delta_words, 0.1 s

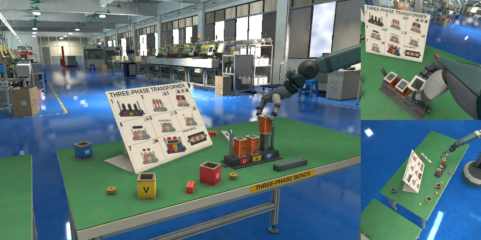R 327 251 1105, -36 85 -39, -57 12 81, 35, tips 15 18 124, 21 68 125, 4 68 126. Base. Camera 416, 0 23 97, 100 1 0

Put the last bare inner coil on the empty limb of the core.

R down 11 tipaway 0 close 14t502521495i500486496m500491497 B500500500
